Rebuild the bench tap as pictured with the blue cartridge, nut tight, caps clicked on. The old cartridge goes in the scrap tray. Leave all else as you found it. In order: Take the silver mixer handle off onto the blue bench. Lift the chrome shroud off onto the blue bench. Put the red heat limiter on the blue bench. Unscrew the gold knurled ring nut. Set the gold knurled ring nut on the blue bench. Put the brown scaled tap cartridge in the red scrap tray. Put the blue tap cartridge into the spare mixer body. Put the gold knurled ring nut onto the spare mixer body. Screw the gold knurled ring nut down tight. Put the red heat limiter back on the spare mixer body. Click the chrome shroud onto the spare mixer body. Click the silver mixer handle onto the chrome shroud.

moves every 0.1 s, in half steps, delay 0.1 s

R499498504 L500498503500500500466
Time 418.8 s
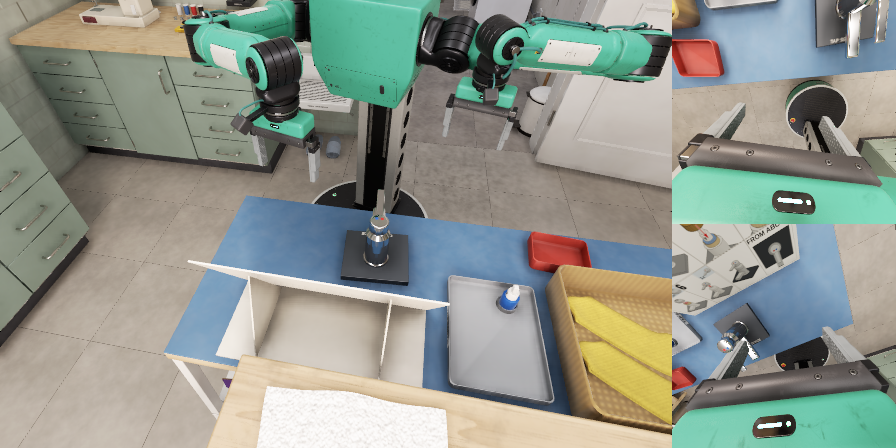C547 R474623402500600500410500544110e426587479 L575625432500600500410500544110e662590459

R488498508 L490500496
R470496513 L475504486499498499500
R440494519 L453510472499494499500
R411494528 L431514457500490500500
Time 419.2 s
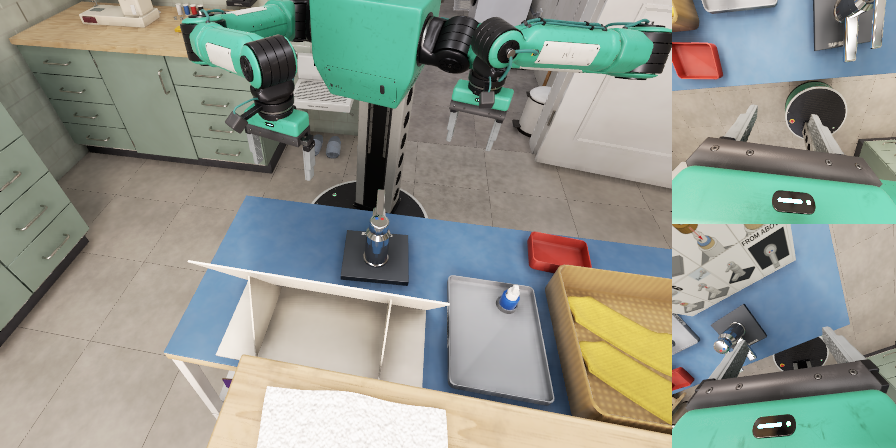C547 R470622403500600500410500544110e423588480 L572626429500600500410500543076e660587457

R394492535 L418518448500486500500e428446436
R392492538 L412518443500484500500
R393492536e434482554 L410520442499482501500
R393490536e439480553 L412520443497482500500
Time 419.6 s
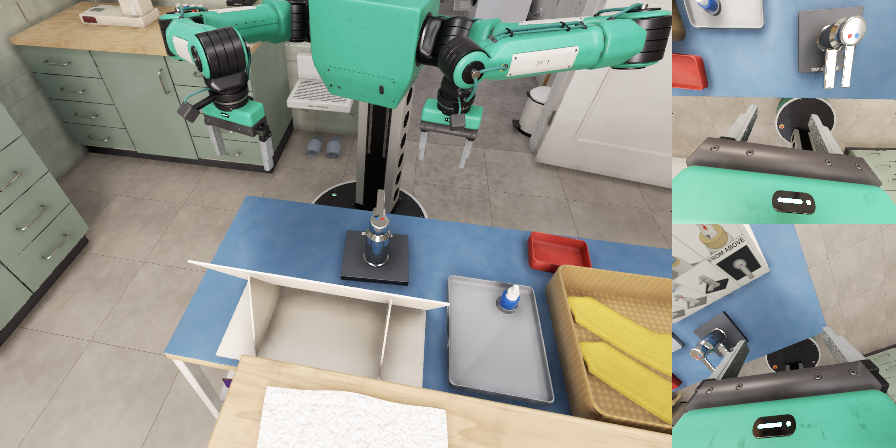C547 R448621410500600500410500544110e408588489 L554631418501600501406500534076e645576445

R392488538e444492552 L412520443497482500500
R390492539e446502551 L410522442499482501500
R389492538 L414526443499484501500
R390492536 L419530447499484501500
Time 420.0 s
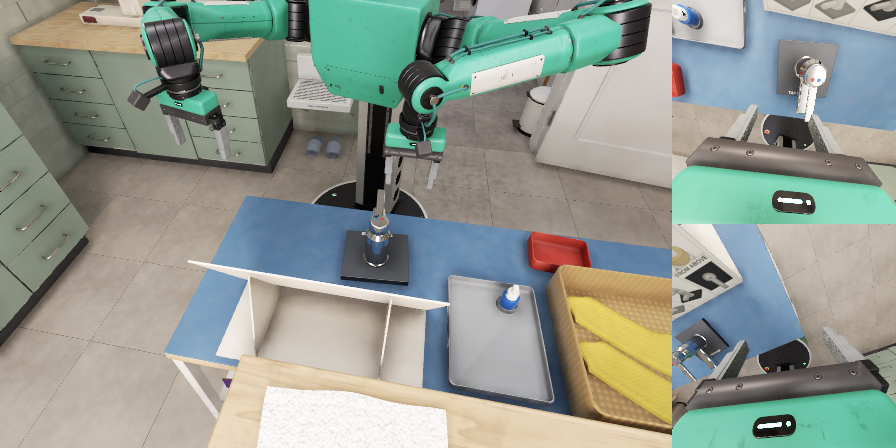C547 R425620418500600500410500544110e395586501 L535636405501600501402500521076e625568433

R397492534 L434532457497488503500
R408492531 L456530471499492501500
R432492525 L476522484499496501500
R458494517 L490514494
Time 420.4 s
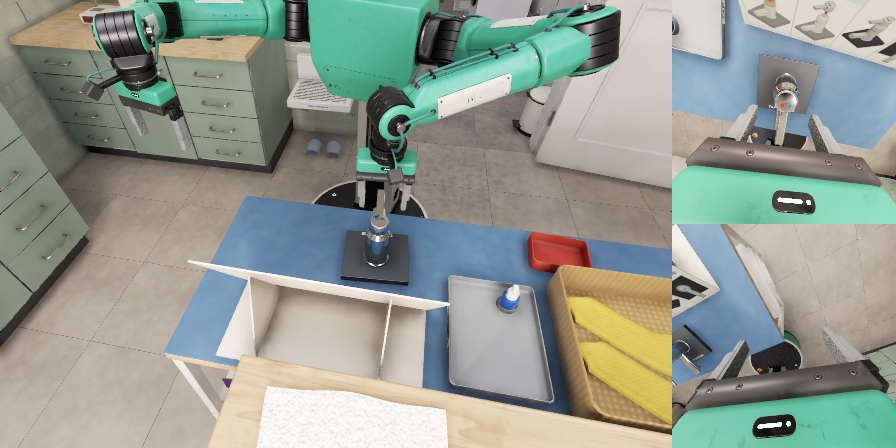C547 R404619424500600500410500544110e386586512 L522643397500600501401500513076e610569426

R482496508 L499508499
L500504500
R500498503 L501502501
hold
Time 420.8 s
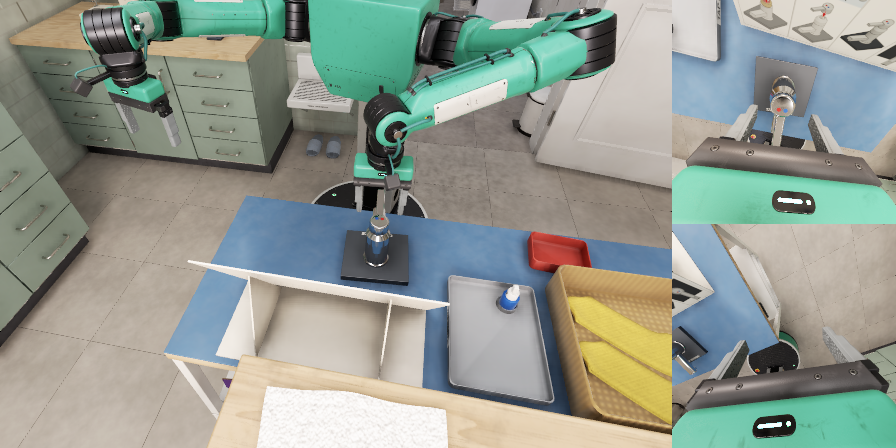C547 R400618426500600500410500544110e384587515 L521645396500600500401500513076e608570425

hold
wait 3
L500496503
R502496504 L502496504
hold
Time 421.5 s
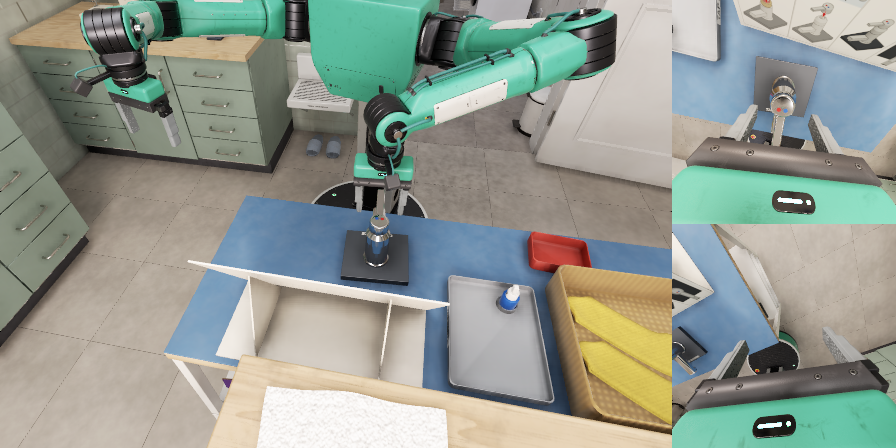C547 R400618426500600500410500544110e384587515 L521644396500600500401500513076e608570425

hold
hold
L502518504499500499490e490502496
L505538507e491508495
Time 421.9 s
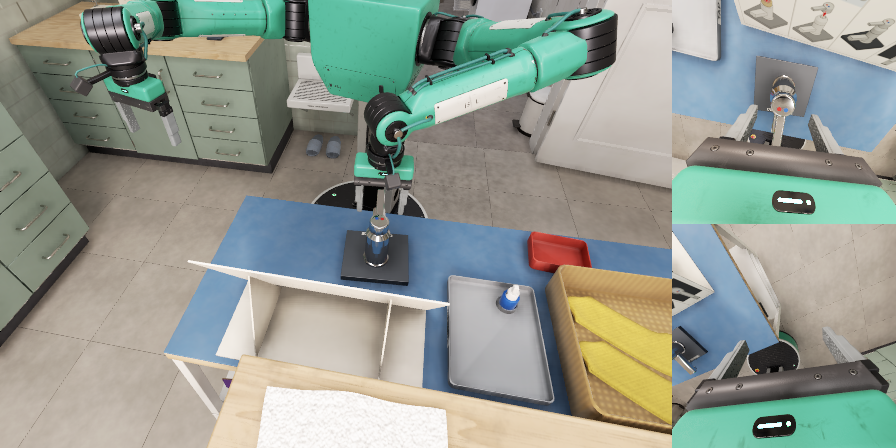C547 R400618426500600500410500544110e384586515 L522645396500600500401500513076e609570425

L505550507
L503552505
L500540503
L500524503
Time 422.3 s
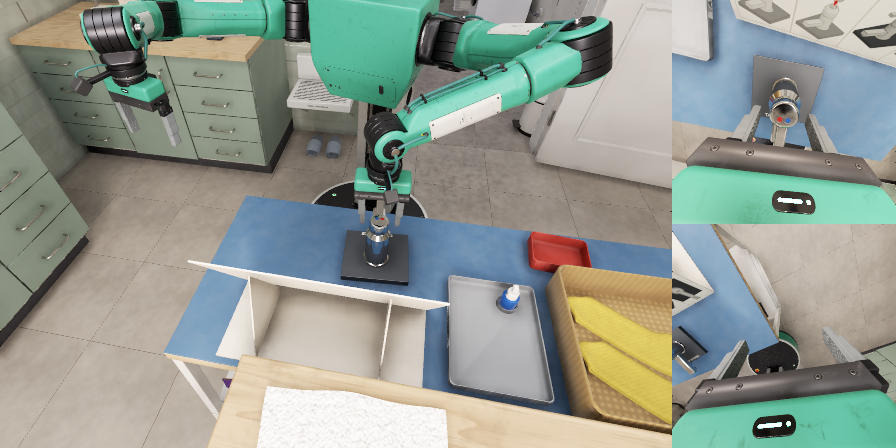C547 R400618426500600500410500544110e384587515 L522656397500600500401500513066e608573424

L501508501
L501502501
hold
hold
L500498503500500500463
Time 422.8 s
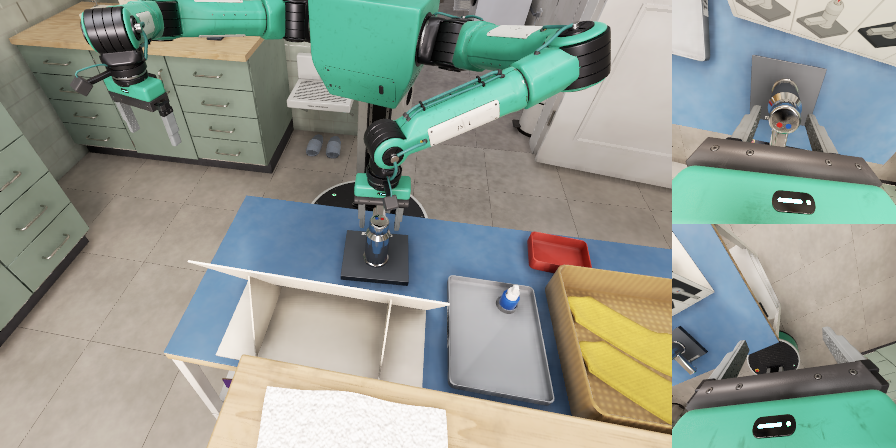C547 R400618426500600500410500544110e384587515 L522658397500600500401500513066e607575423

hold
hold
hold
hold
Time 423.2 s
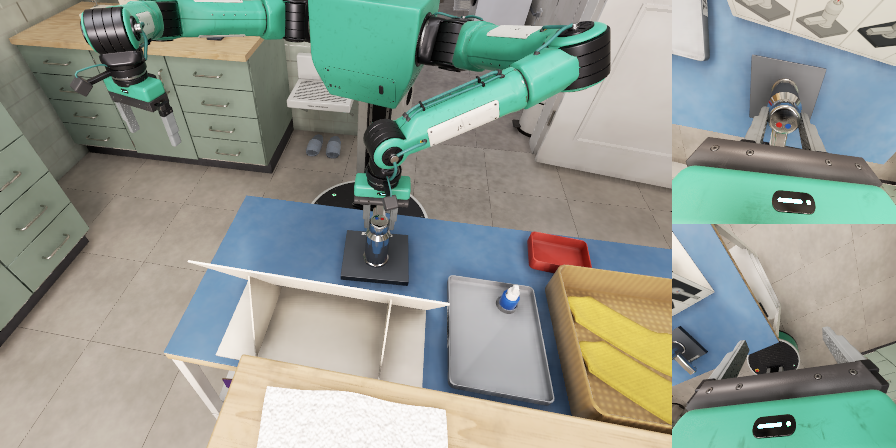C547 R400618426500600500410500544110e384587515 L522658397500600500401500513044e607575423

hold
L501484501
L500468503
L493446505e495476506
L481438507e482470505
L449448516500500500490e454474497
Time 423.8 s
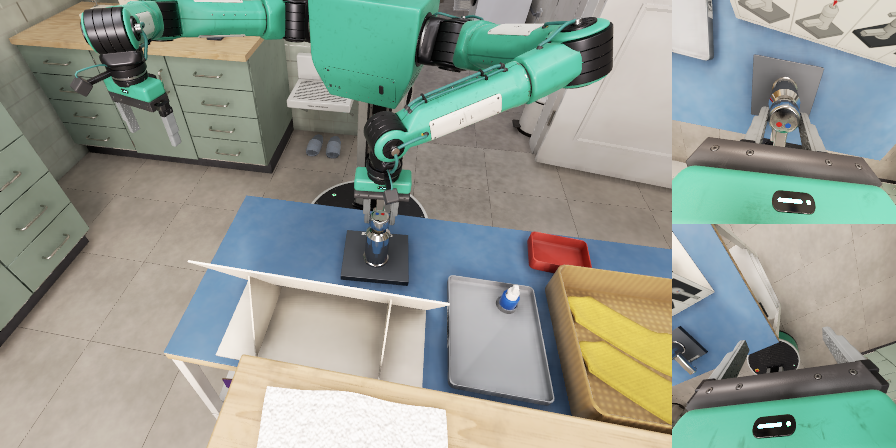C547 R400618426500600500410500544110e384587515 L522652397500600500401500513045e608572424

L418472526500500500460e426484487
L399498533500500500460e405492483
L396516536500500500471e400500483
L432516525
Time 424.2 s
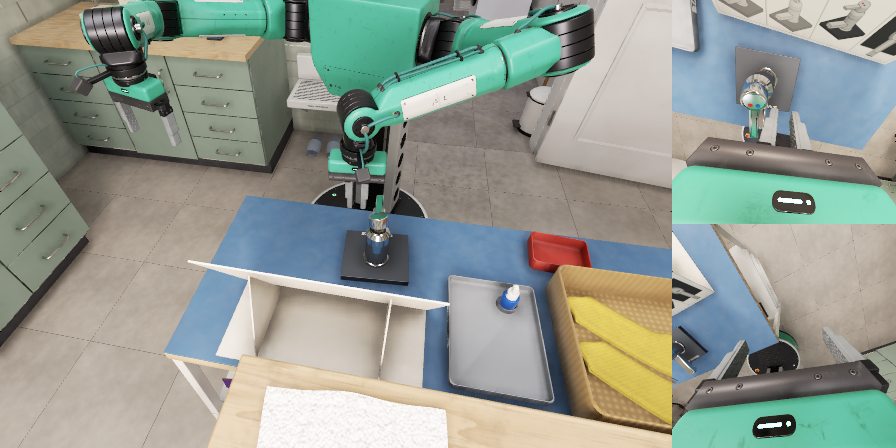C547 R400618426500600500410500544110e384587515 L506646402500600500401500513007e594568422

hold
L501498501
L504498501500500500540
L513492501496500502540
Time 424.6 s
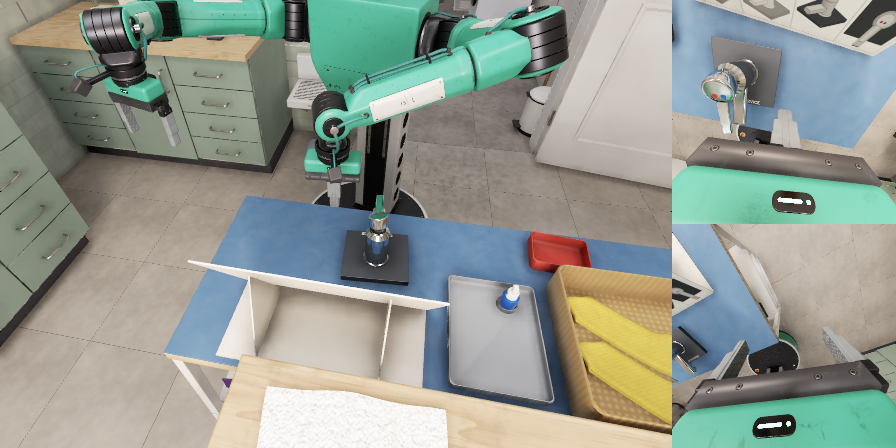C547 R400618426500600500410500544110e384587515 L497648405501600500401501513000e586568421

L528484495489500504540
L559476488478500504540
L590476483469500505530e589478526
L595486483469500505500e592484528
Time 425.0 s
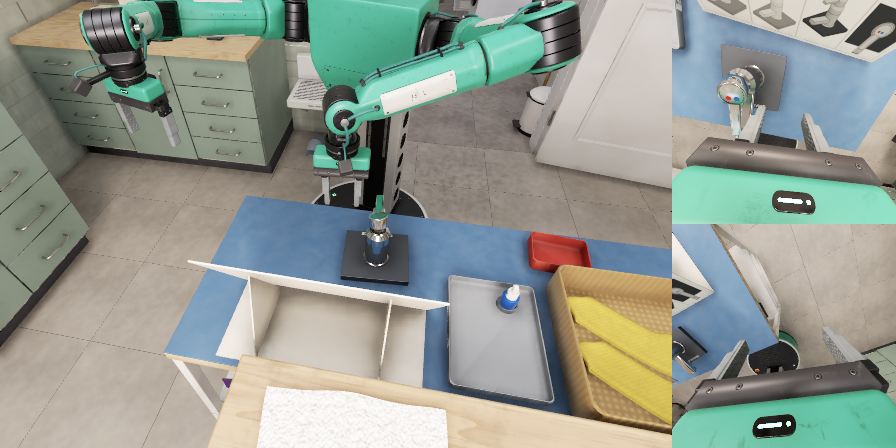C547 R400618426500600500410500544110e384587515 L504645404499600491401500513065e593566423

L579500487476500503500e576506520
L553508491483500501500e553524507
L531508495490500499500e533528499
L515502498494500500500e515520498
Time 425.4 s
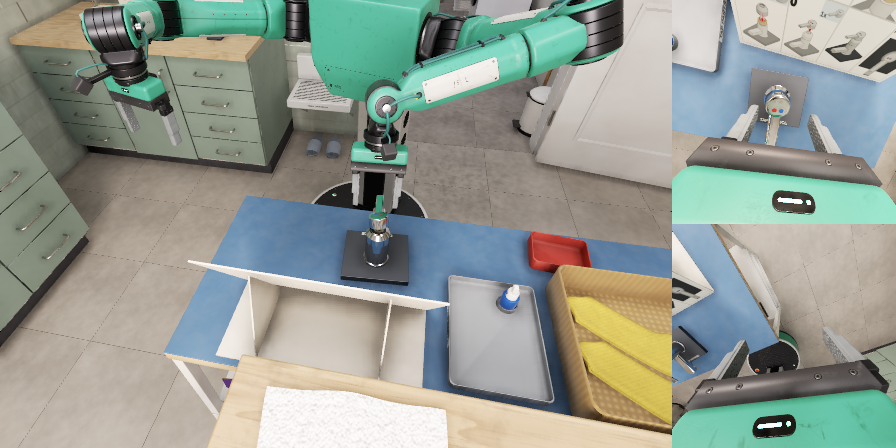C547 R400618426500600500410500544110e384587515 L520645400496596473401499513074e611566428

L507500501497500500500
L504498501
hold
hold
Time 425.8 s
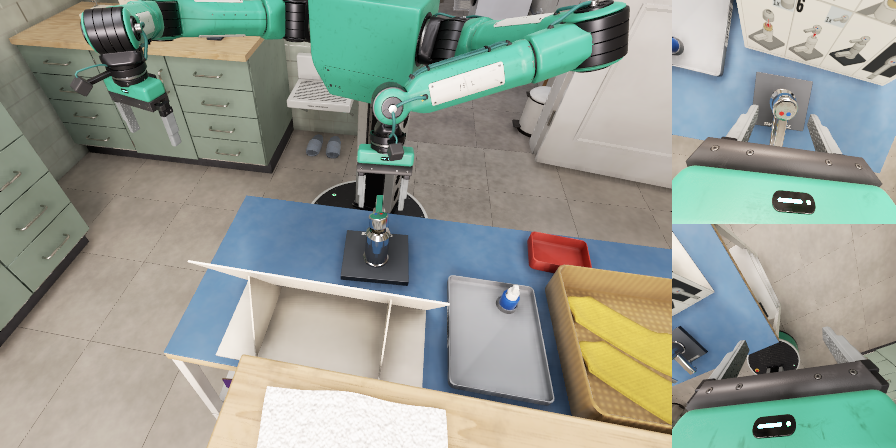C547 R400618426500600500410500544110e384587515 L523645400496595470401500513074e614568428

L499500501500500500492
L499514499
L497530495
L497538492
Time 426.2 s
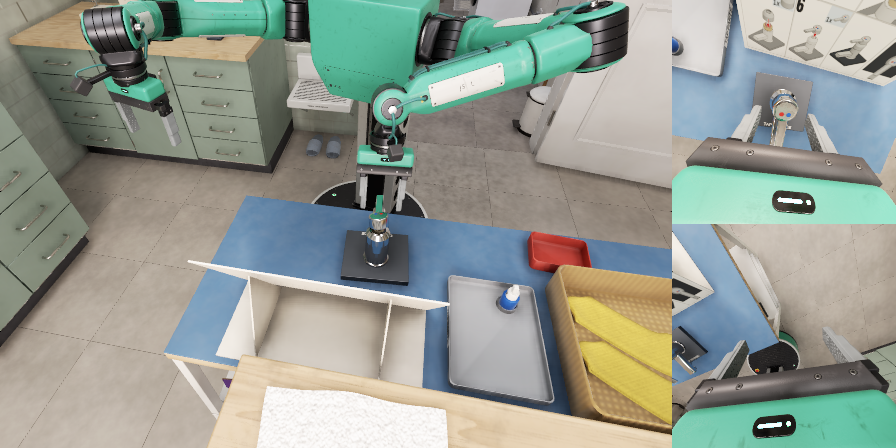C547 R400618426500600500410500544110e384587515 L522647399496595470401500513066e614569427

L498534490
L500526494
L500514497
L500506500
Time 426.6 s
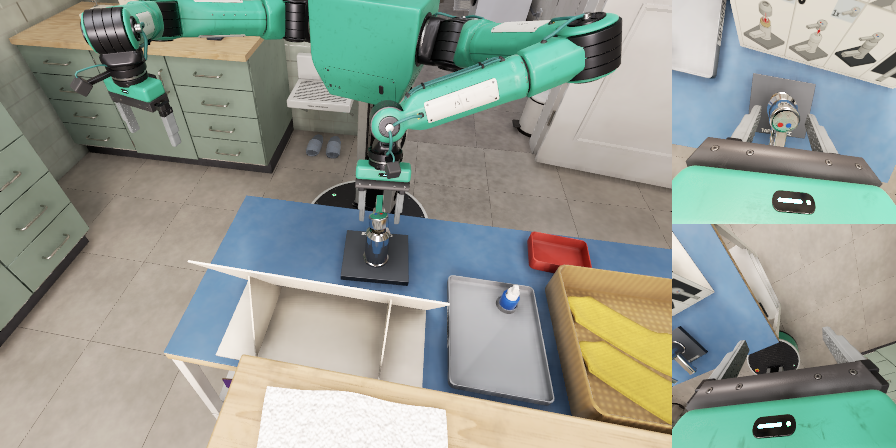C547 R400618426500600500410500544110e384587515 L522654397496595470401500513066e612572425

L501502501
L501500501
hold
hold
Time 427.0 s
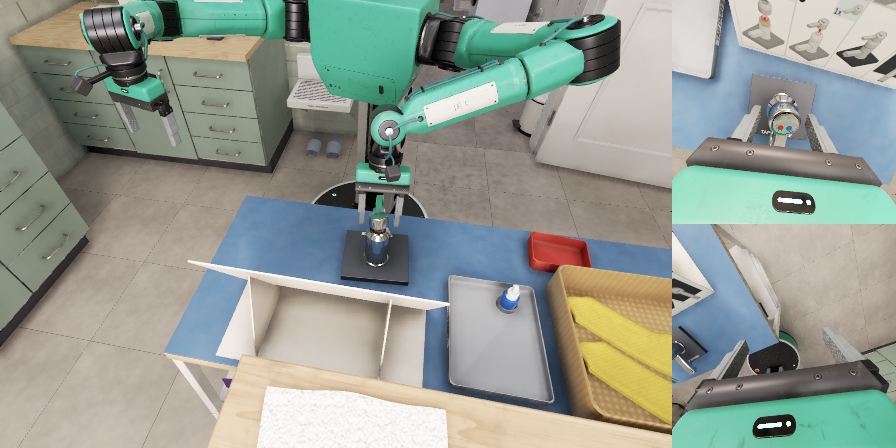C547 R400618426500600500410500544110e384587515 L522655397496595470401500513066e612573425

L500498503500500500463
L499498501
hold
hold
hold
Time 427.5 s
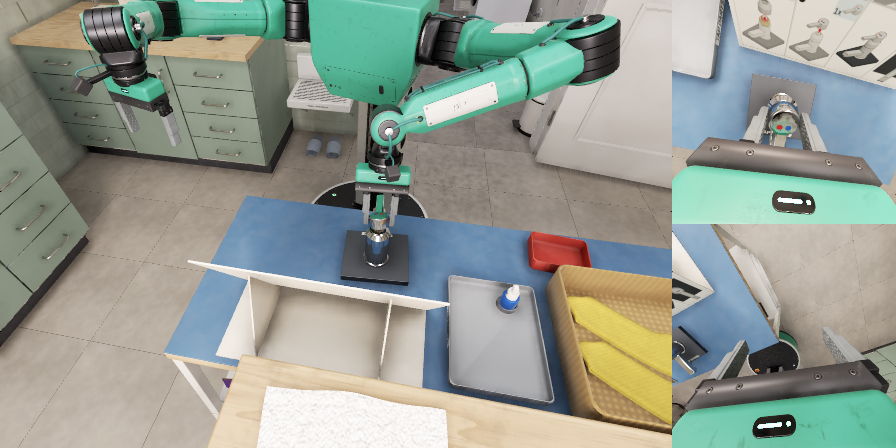C547 R400618426500600500410500544110e384587515 L522655397496595470401500513045e612573425

hold
hold
hold
L500490503
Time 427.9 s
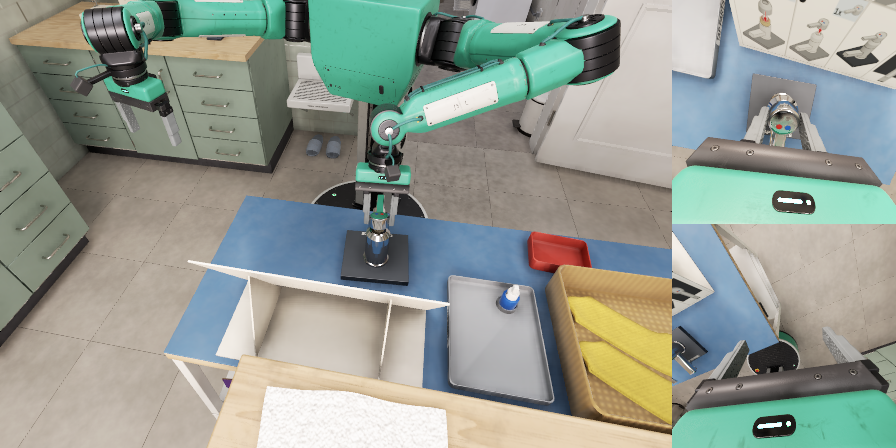C547 R400618426500600500410500544110e384587515 L522655397496595470401500513044e611573425

L499478504e499486504
L495460509
L485452514501500499500
L460466518507500498500
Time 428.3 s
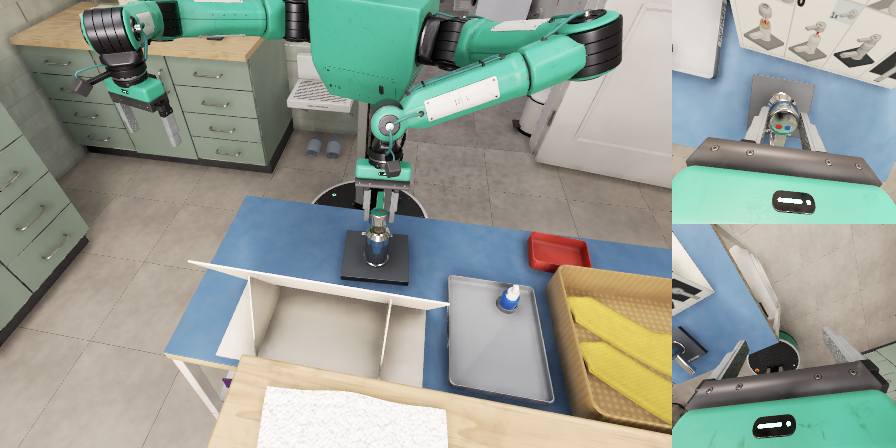C547 R400618426500600500410500544110e384587515 L521651397496595470401500513044e612570426

L433484521514500499500
L411500525518500497500e406496476
L401506527521500497500e392502477
L400522529518500497500e391516478
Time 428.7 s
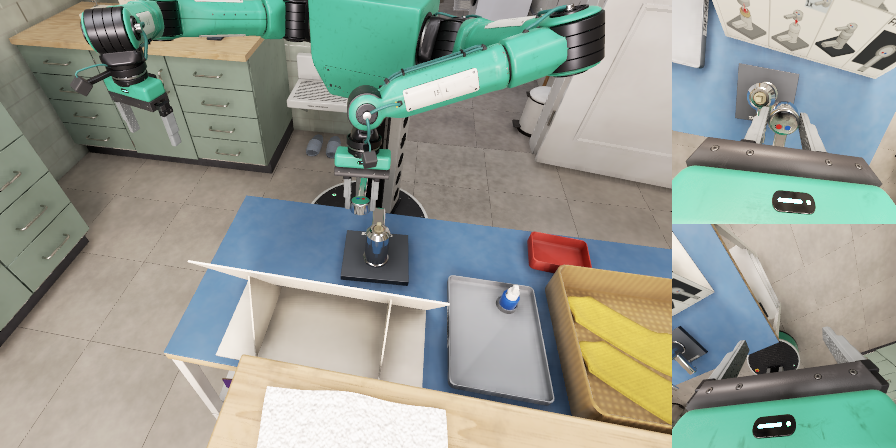C547 R400618426500600500410500544110e384587515 L509647401497598479401500513044e599568423

L405534528514500499500e397528481
L412548527511500499500e403536483
L415554526510500501500e407542487
L418560526510500501500e407546493
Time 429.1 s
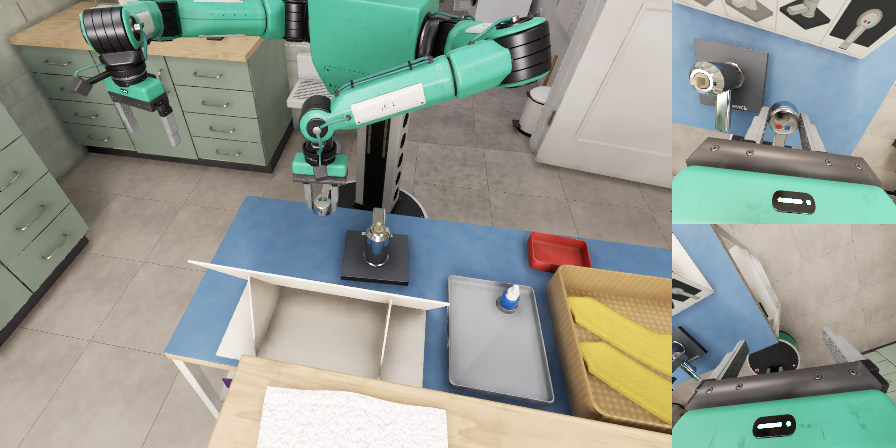C547 R400618426500600500410500544110e384586515 L488655407500600492401501513044e577572419

L419560525508500499500
L432564522507500501500
L449566516504500501500
L474556509
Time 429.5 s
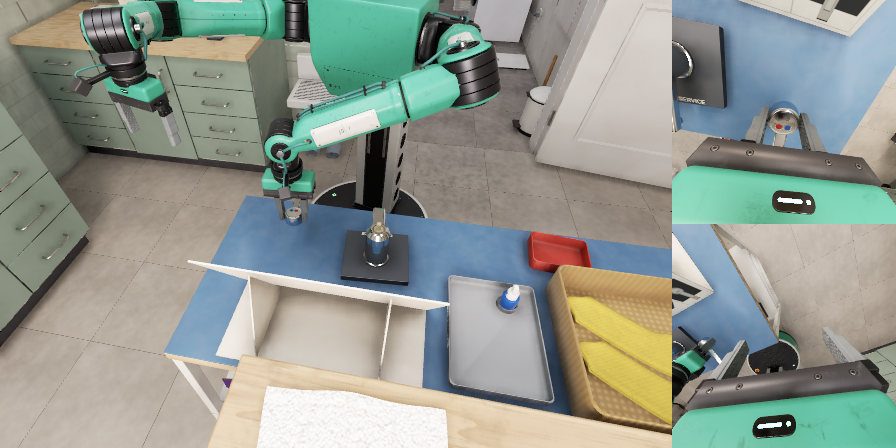C547 R400618426500600500410500544110e384587515 L471668413501600499401501512044e559582419

L493542505e479528500
L504526501e493516499
L504514501e496512499
L503506500e496512499
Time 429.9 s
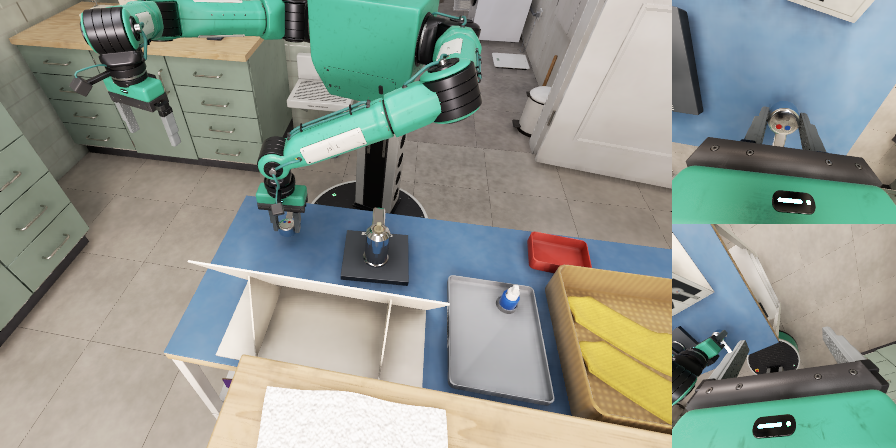C547 R400618426500600500410500544110e384587515 L467678414500600499401500512044e553589419

L501502501e497506500
L501500501
hold
hold
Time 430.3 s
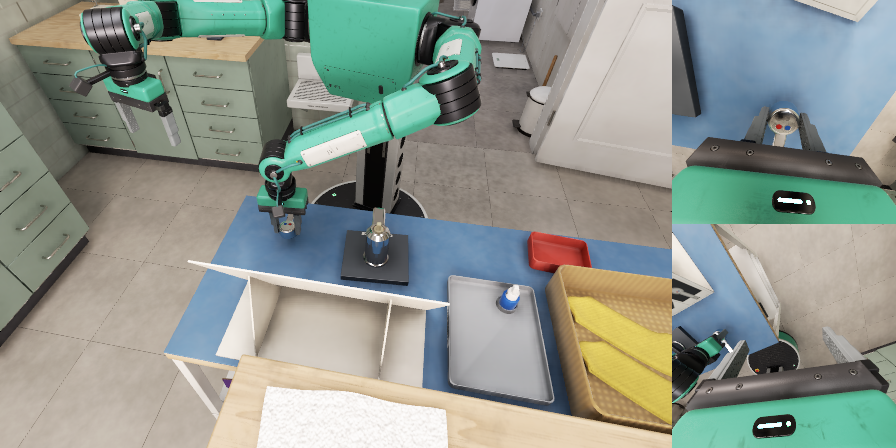C547 R400618426500600500410500544110e384586515 L467680414500600499401500512044e553589419

hold
hold
L504496501
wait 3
L501512501
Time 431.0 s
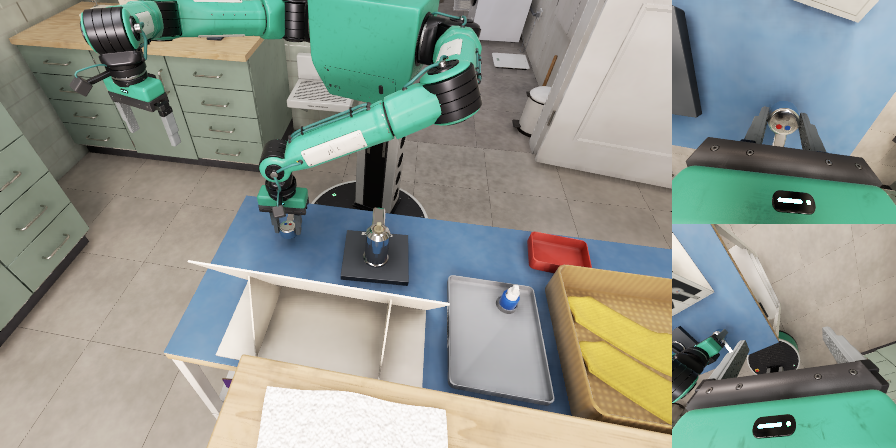C547 R400618426500600500410500544110e384586515 L467680414500600499401500512044e554589419

L501528501
L501536501
L503534500
L504526501
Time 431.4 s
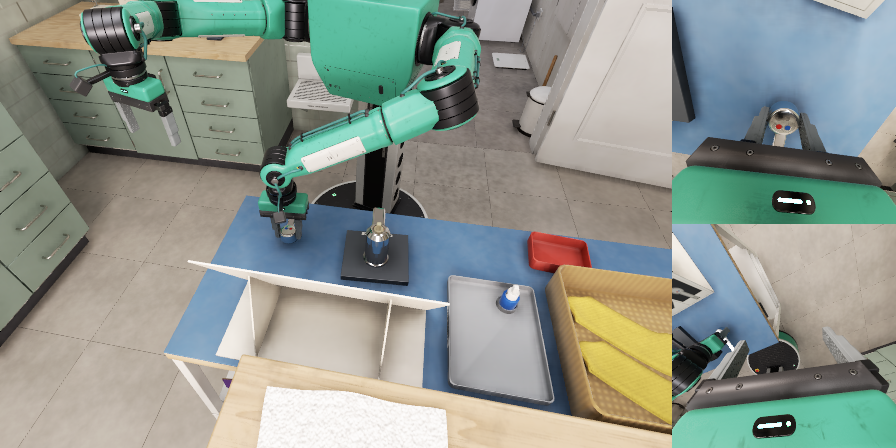C547 R400618426500600500410500544110e384586515 L467685413500600500401500512044e553593418

L501514501
hold
L503506503
hold
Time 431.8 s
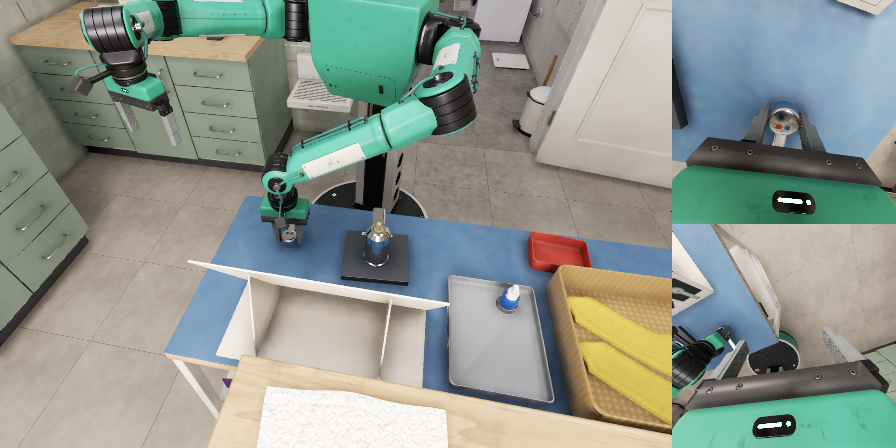C547 R400618426500600500410500544110e384586515 L467688413500600499401500512044e552595418

hold
L502502504
L502498504
hold
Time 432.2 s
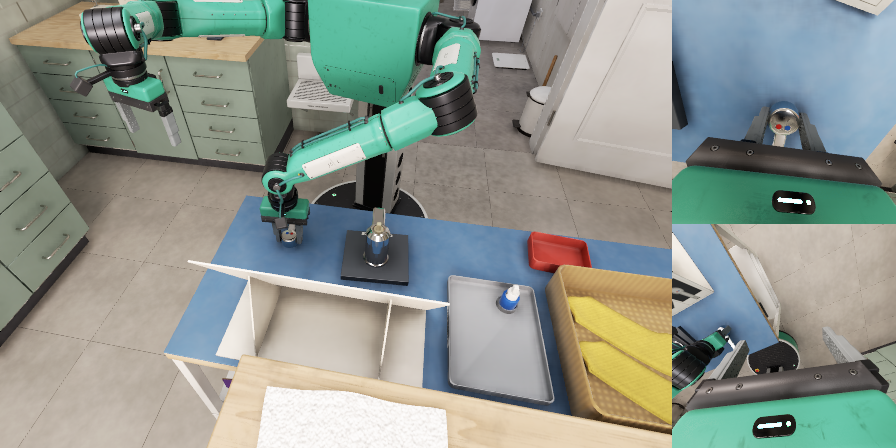C547 R400618426500600500410500544110e384587515 L467688413500600499401500512044e552595418

L501498501
hold
hold
L501498501500500500516
hold
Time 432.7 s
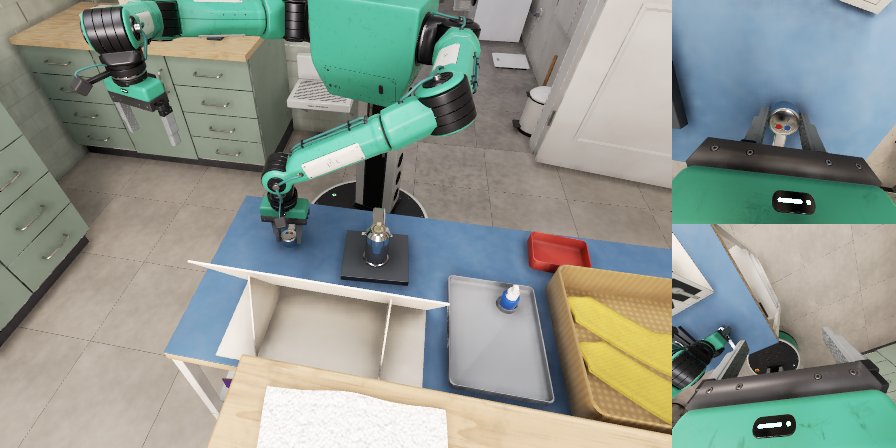C547 R400618426500600500410500544110e384586515 L467688413500600500401500512044e552595418

hold
hold
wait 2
L501480501500500500514e497486503
L504458501
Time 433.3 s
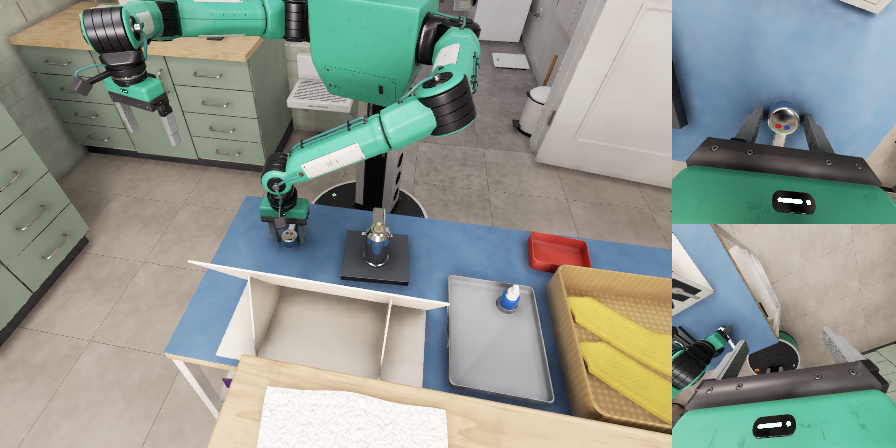C547 R400618426500600500410500544110e384586515 L467688413500600500401500512061e552595418

L510432498
L521418494
L545416489e551456497
L570424482e571456496
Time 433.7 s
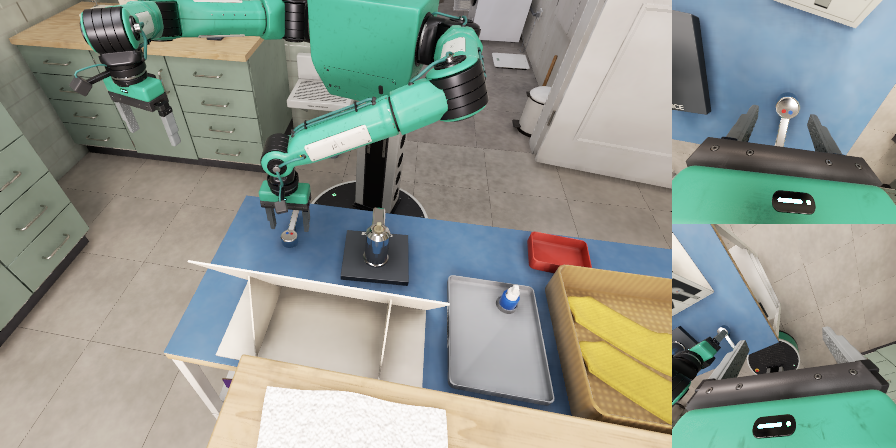C547 R400618426500600500410500544110e384587515 L470673413500600499401500513074e556587418

L585434476e583464496
L590440473e588468500
L593446473e591476503
L596448473e593482507
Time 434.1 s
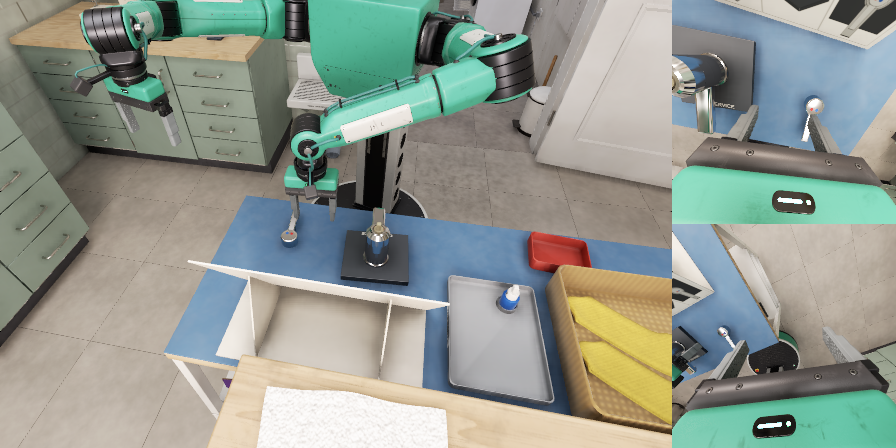C547 R400618426500600500410500544110e384587515 L488660407500600499401500513074e574578418

L597452471e591484512
L599458473501500499500e589490515
L596466473e586498515
L592478475e577504515
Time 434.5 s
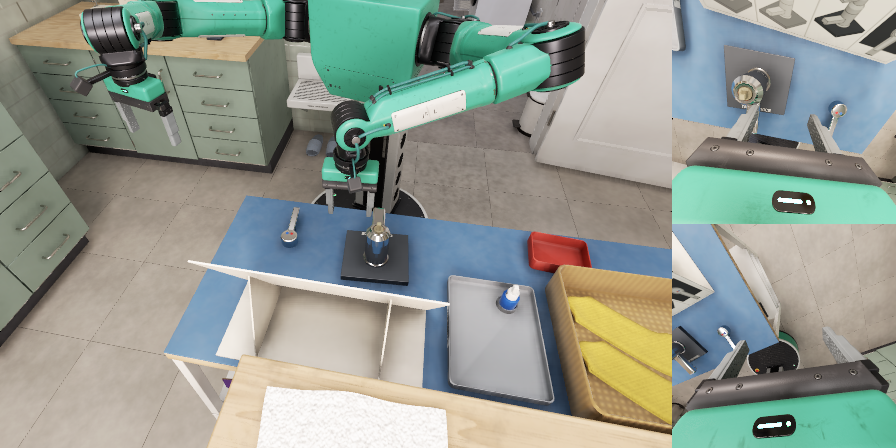C547 R400618426500600500410500544110e384587515 L508650401500600499401500513074e595574420

L571496480e556508512
L546514487
L524518494
L508514499
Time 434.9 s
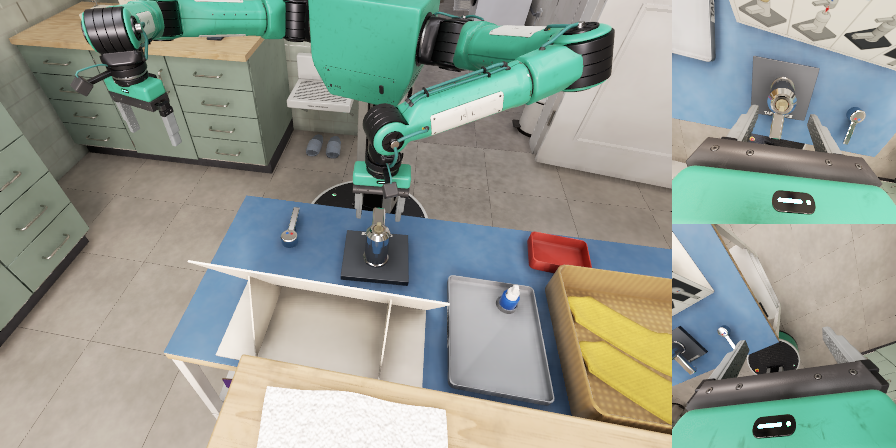C547 R400618426500600500410500544110e384587515 L522650396500600500401500513074e609575423

L501506501
L500502503
hold
hold
hold
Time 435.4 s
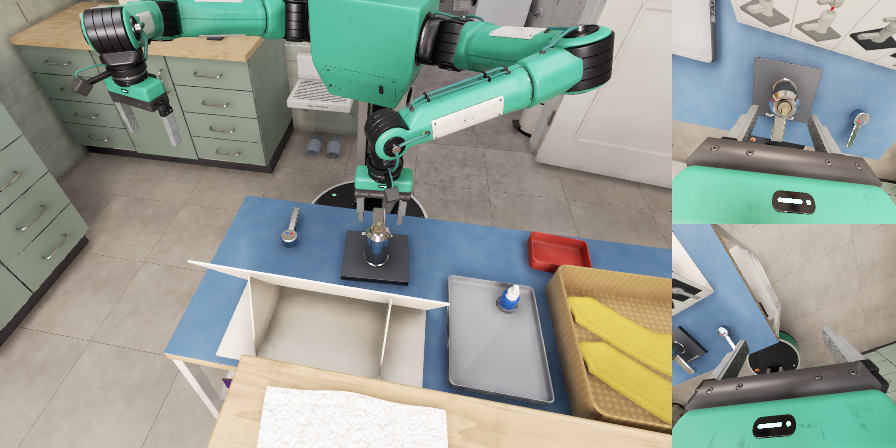C547 R400618426500600500410500544110e384587515 L522652396500600500401500513074e609576423

hold
hold
L500498503
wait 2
L499512501
L499528504
L500542503
L500546503
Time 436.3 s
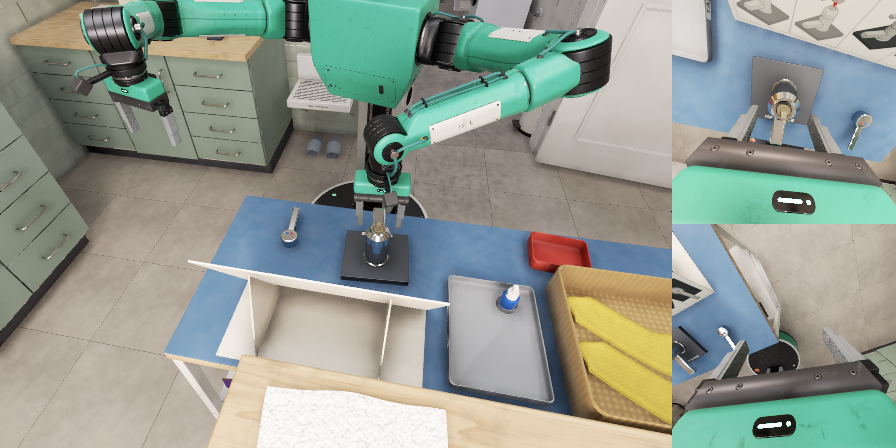C547 R400618426500600500410500544110e384587515 L522656397500600500401500513074e609578422

L501544501e488516492
L500536503
L500524503
R500498503 L500514503
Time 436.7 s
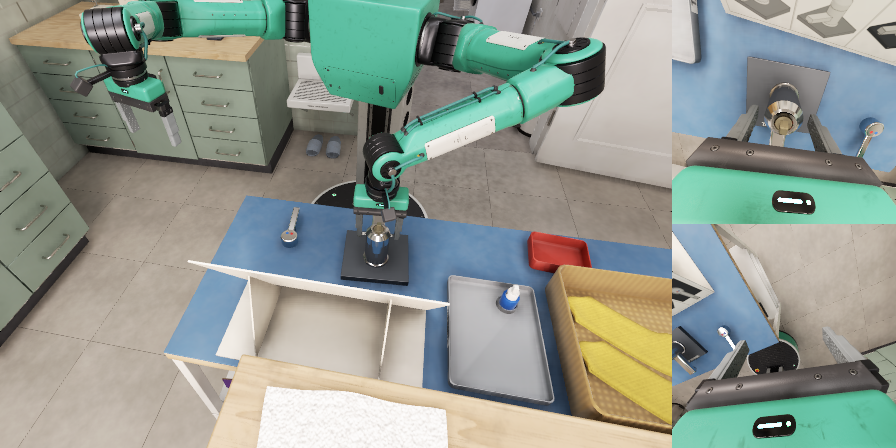C547 R400618426500600500410500544110e384587515 L522665396500600500401500513074e607581421

L501506501
L501502501
hold
hold
L500498503501500501467
